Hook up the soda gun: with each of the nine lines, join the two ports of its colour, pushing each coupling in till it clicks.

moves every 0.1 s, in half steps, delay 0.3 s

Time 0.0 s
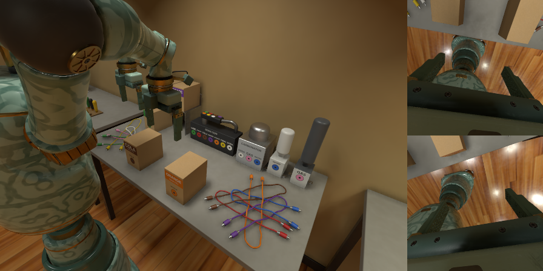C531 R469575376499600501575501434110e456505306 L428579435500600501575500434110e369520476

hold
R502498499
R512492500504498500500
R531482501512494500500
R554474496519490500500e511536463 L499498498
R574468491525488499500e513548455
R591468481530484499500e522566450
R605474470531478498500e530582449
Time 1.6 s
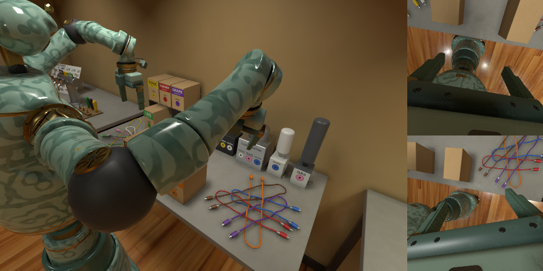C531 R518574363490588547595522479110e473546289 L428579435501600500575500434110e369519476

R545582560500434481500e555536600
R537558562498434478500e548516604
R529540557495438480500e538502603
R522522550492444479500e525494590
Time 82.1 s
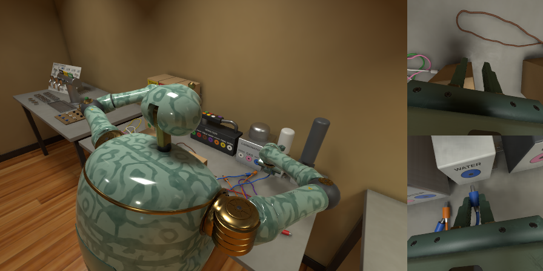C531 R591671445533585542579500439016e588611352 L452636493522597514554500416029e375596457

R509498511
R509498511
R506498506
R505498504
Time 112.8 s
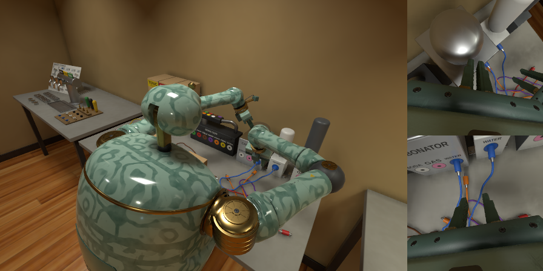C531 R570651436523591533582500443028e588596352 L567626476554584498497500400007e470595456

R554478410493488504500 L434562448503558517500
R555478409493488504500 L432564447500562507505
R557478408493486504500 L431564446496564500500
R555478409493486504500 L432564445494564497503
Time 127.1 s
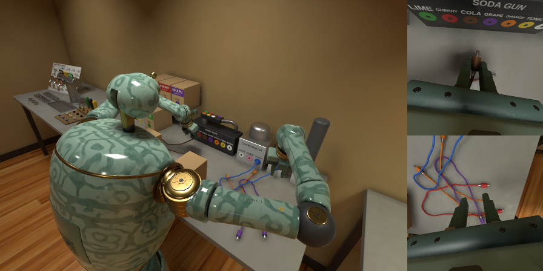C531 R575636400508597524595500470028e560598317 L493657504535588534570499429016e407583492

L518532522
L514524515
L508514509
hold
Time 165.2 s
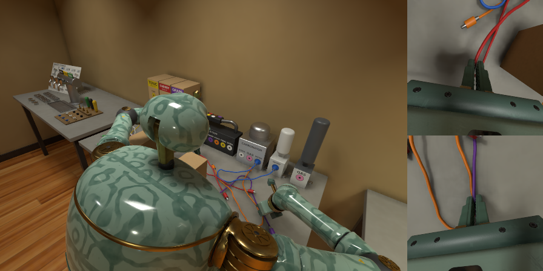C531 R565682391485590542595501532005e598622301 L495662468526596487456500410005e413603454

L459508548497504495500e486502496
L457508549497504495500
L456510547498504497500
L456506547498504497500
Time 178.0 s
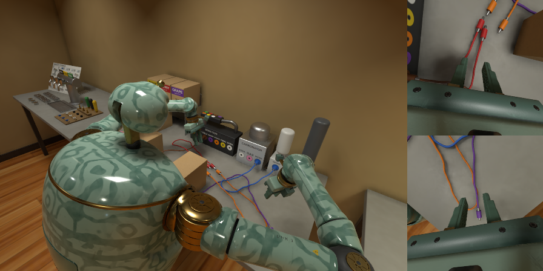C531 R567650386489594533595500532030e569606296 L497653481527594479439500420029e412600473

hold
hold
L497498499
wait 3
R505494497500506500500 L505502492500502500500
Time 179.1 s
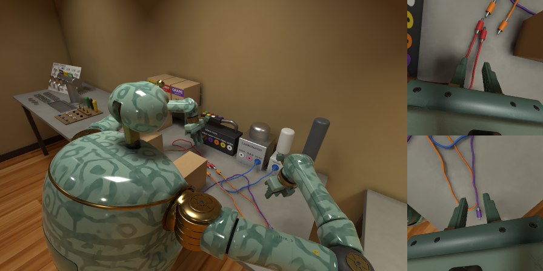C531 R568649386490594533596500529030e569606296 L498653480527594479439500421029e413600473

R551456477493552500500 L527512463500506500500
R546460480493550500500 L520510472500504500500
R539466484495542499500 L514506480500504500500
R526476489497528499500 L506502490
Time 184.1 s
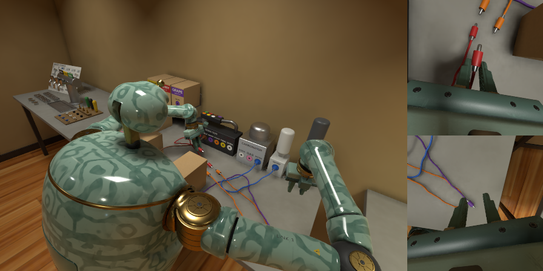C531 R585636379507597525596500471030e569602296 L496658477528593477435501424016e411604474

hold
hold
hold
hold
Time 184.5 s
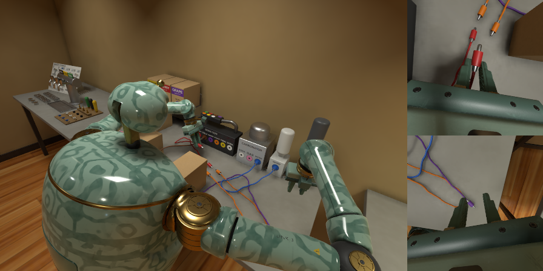C531 R585636379507597525596500471030e569602296 L496654477532591474435501424016e409603474

L498500504501494502500
L494502510502484503500
L489502521503470505500
L485504530504458507500
L483506538506446510500
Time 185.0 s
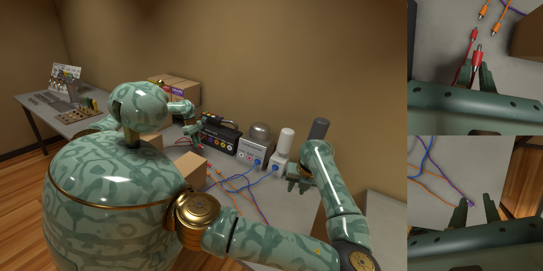C531 R585636379507597525596500471030e569602296 L496654478532591475437500422016e409603474

L480506544504438511500e488472500
L477506544503436510500
L477506544502436508500
L477506544501434502500
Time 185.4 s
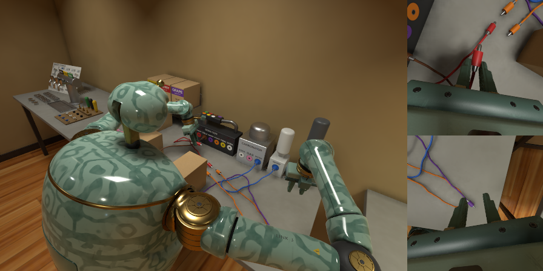C531 R585636379507597525596500471030e569602296 L493656485532594489468500405016e406600474

L480504544501434495500
L482504543505436488500
L483504545507436484500
L482504543510438482500
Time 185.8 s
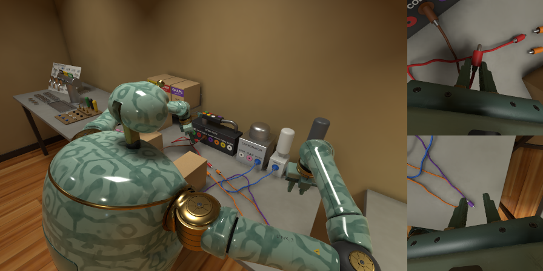C531 R585636379507597525596500471030e569602296 L488657495531595506518500402016e403596474

L482506543513440483500
L490512543511450487500e502496499
L497520541508462490500e514504501
L506530538507476496500e524516502
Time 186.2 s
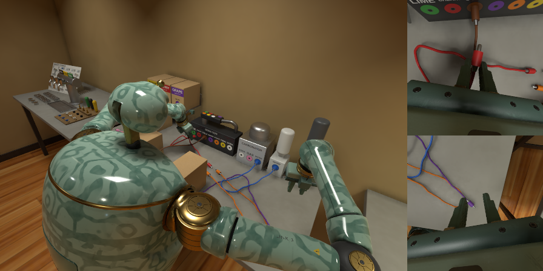C531 R585636379507597525596500471030e569602296 L485659505534590527561500421016e398595474

L516540535505488497500e532524502
L518538531e533522501
L516532523
L514520515
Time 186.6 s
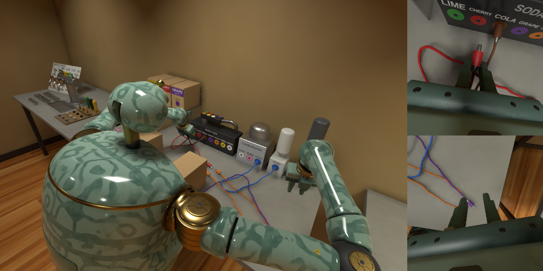C531 R585636379507597525596500471030e569602296 L485664514531586540579500438016e400596474

L508514509
hold
hold
hold
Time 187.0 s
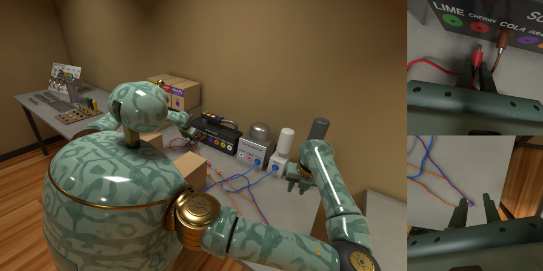C531 R585636379507597525596500471030e569602296 L489671519531586541579500439016e407601474

L500498500
L502498503502500499500
L505496516509500495500
L508494530514500489500
L510496529511500491500
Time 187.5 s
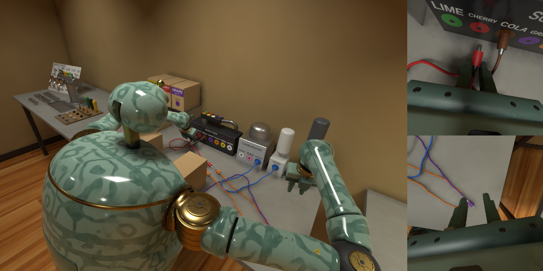C531 R585636379507597525596500471030e569602296 L489671519531586541579500439016e407602474

L511498519
L511498514
L510498513
L510496513
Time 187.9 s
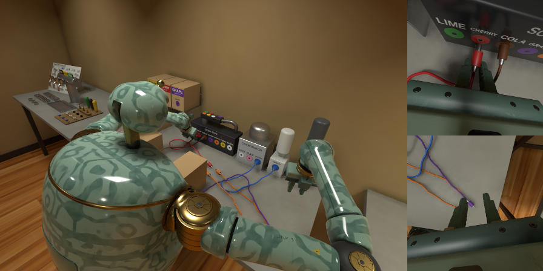C531 R585636379507597525596500471030e569602296 L491671524536581547579500439016e408603474

L514496520
L517496525
L520494530
L521490532
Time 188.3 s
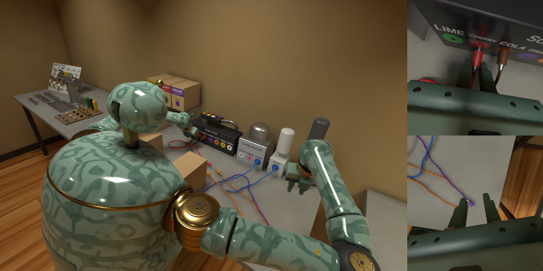C531 R585635379507597525596500471030e569602296 L492671526535582546579500439016e410604474

L521488532
hold
L515482521
hold
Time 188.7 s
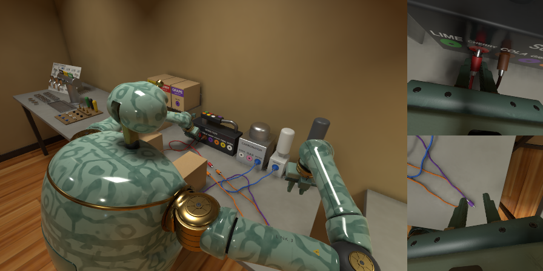C531 R585636379507597525596500471030e569602296 L494672528534583545579500439018e414606473

L513482518
L506482510
L501482502
L500482500
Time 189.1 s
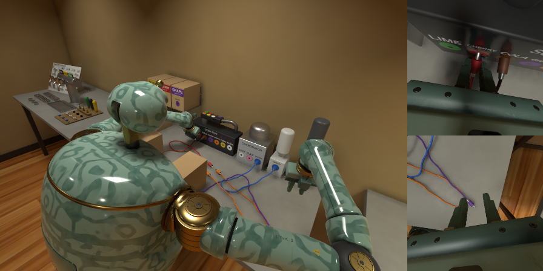C531 R585635379508597525596500471030e569602296 L494673529534583544579500439017e415607473

hold
hold
hold
hold
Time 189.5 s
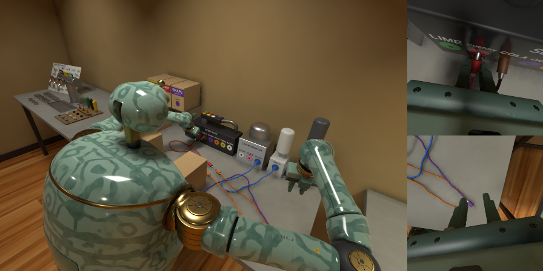C531 R585636379507597525596500470030e570602296 L494672529535582545579500439016e413606473

hold
L505490509
L510490513
L513490518
L515490521
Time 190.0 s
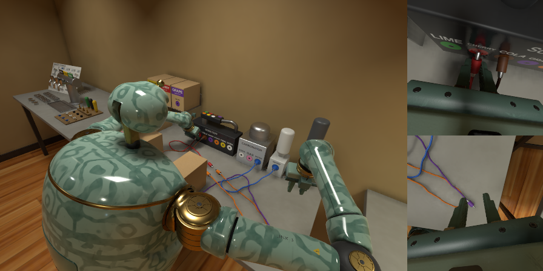C531 R585636379507597525596500471030e569602296 L494672529535582546579500439016e413606473

L515490521
hold
hold
hold
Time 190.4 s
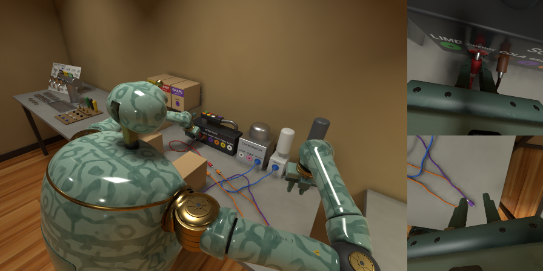C531 R584635378508597525596500471030e569602296 L494672529534582545579500439017e414606473

L512488521
L511488522
L512484521
hold
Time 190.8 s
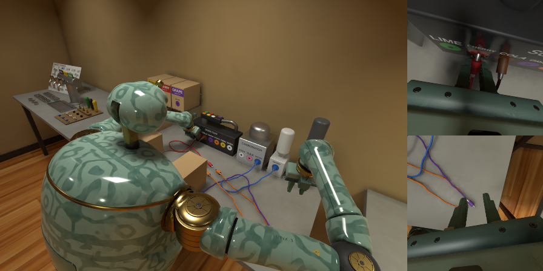C531 R585635379508597525596500471030e569602296 L494672529534582545579500439016e414606473

L516484519
L517486518
L515488517
L513488518
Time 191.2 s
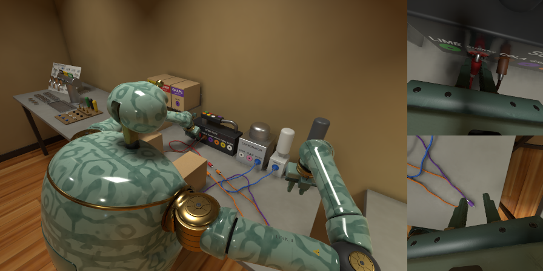C531 R585635379507597525596500471030e569602296 L494672529534583545579500439016e415607473

hold
L513486518
L513484518
hold
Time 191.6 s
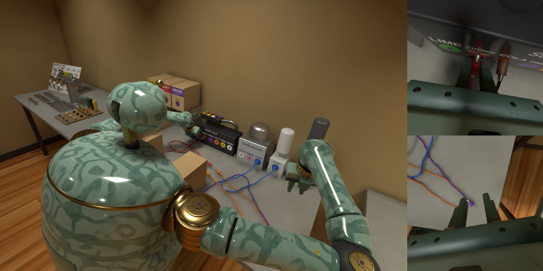C531 R585635379508597525596500471030e569602296 L495672530534582545579500439017e415607473

hold
L511484519
hold
L512482521
L514482520
L516482519
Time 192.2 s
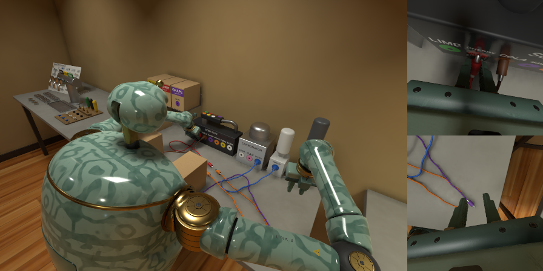C531 R585635379507597525596500471030e569602296 L495672530534583545579500439016e415607473

L516484516
L515486517e511492498
L513486518
hold
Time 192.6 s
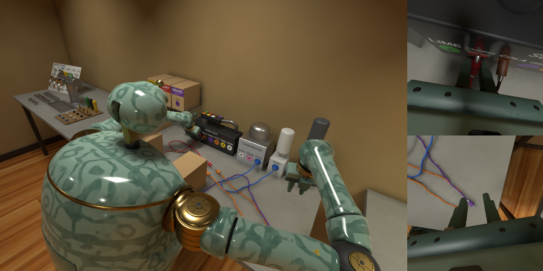C531 R585635379507597525596500471030e569602296 L495672530534583545579500439017e415607473

L514484520
hold
hold
hold
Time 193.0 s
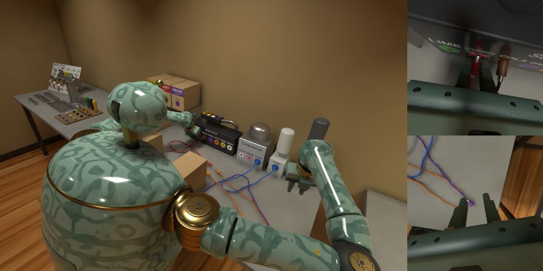C531 R585635379508597525596500471030e569602296 L495672530534582545579500439016e416606473

L511482519
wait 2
L514480520
L516480519
L517482518
L516484519
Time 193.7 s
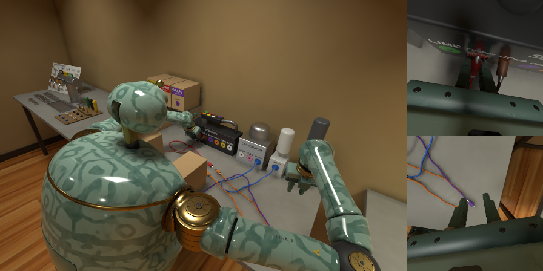C531 R585636379507597525596500471030e569602296 L495672530534583545579500439016e416606473

L514486520
L514484520
L514482520
hold
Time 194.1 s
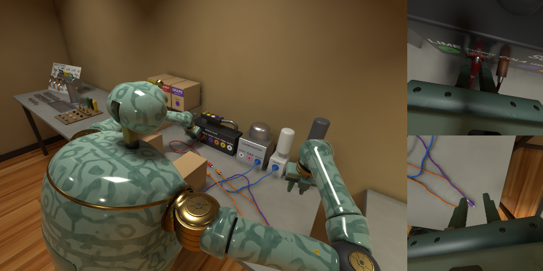C531 R585635379508597525596500471030e569602296 L495672530534583545579500439017e416606473

L514482520
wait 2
L506482510
L501482502506500494510
L500482500506500494506
L498490497503500498500
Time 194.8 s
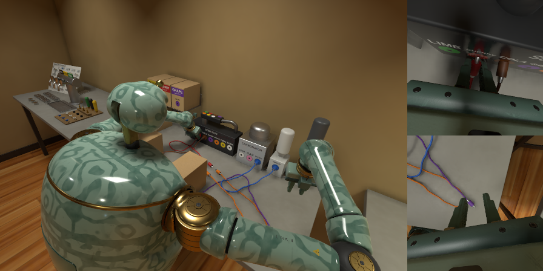C531 R585635379508597525596500471030e569602296 L495672530534583545579500439016e416606473

hold
hold
hold
L498498497
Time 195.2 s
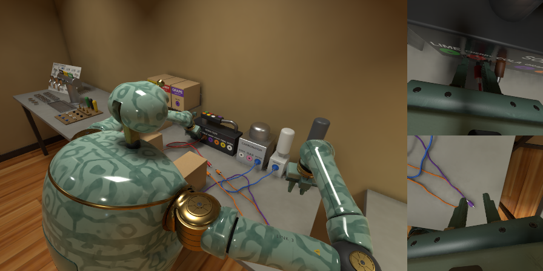C531 R585636379507597525596500470030e570602296 L495670530536581547579500439026e414605473

L490498487
L481498476
L478498471
L479500473
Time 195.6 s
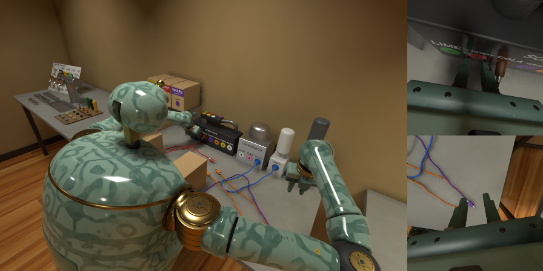C531 R585636379507597525596500471030e569602296 L495671530536581547579500439022e414605473

L488500484
hold
L499498498
L499498498500500500477
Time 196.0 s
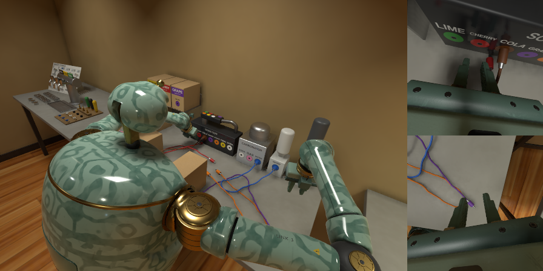C531 R585636379507597525596500471030e569602296 L491671525536581547579500439022e408603474

hold
hold
hold
hold
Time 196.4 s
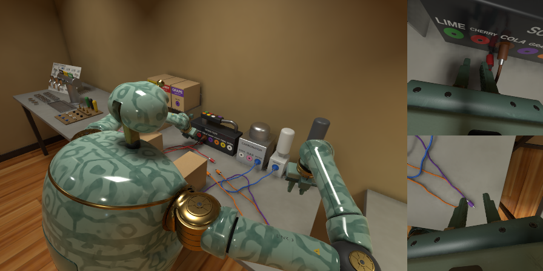C531 R585636379507597525596500471030e569602296 L491671524536581547579500439005e407603474

hold
L503498505
L507498512
L510498513
L509498511
L506498506
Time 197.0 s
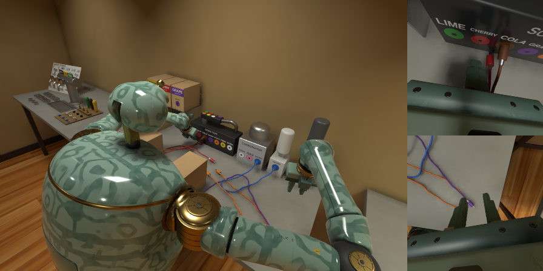C531 R585636379507597525596500471030e569602296 L491671524536581547579500439000e407603474

hold
hold
hold
L503498505
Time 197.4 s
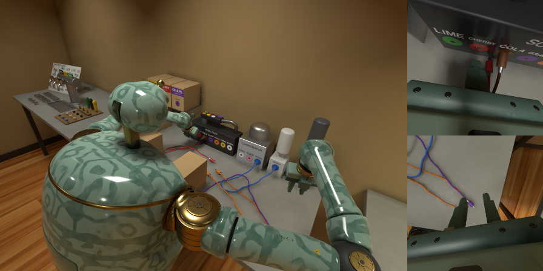C531 R585636379507597525596500471030e569602296 L493671527536581547579500439000e410604474

L507498512
L510498513
L508500509
L503498505
L501498502
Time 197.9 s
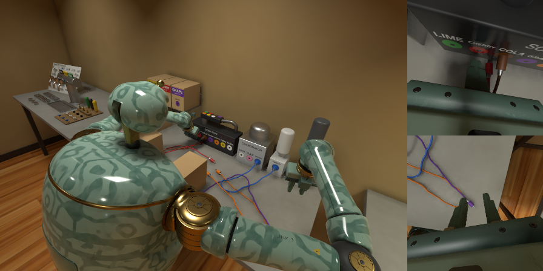C531 R585636379507597525596500471030e569602296 L494671528536581547579500439000e412605474

hold
hold
hold
L503498505
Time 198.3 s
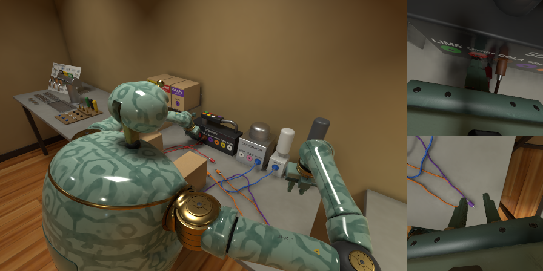C531 R585636379507597525596500471030e569602296 L495671530536581547579500439000e413606473

L509498511
L510498513
L509498511
L507498512
hold
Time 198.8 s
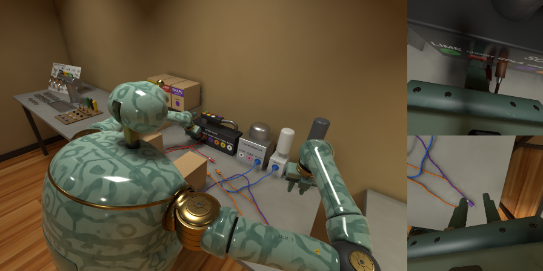C531 R585636379507597525596500471030e569602296 L496671531536581547579500439000e415606473

hold
L501498506e500492500
L498498501
hold
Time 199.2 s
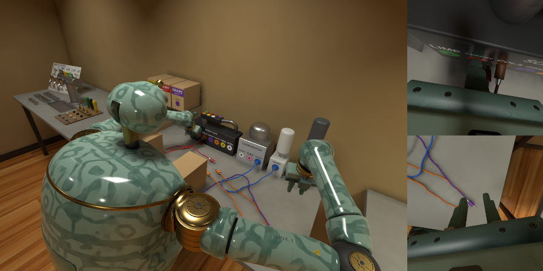C531 R585636379507597525596500471030e569602296 L496671531535582546579500439000e416607473

L500498500
hold
hold
L500498500500500500528
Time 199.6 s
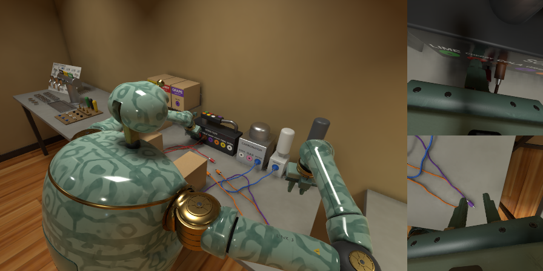C531 R585636379507597525596500471030e570602296 L496671531535581546579500439000e416605473

L501498502
hold
hold
hold
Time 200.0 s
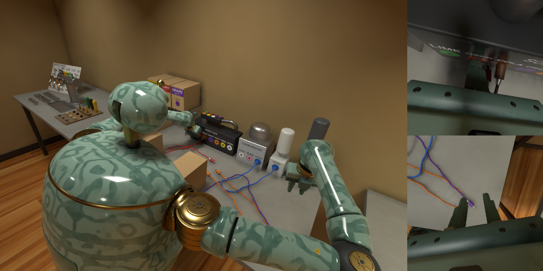C531 R585636379507597525596500471030e569602296 L496671531535581547579500439002e416605473

hold
L501498497
L499492494
L490480487
L482466478498500501500
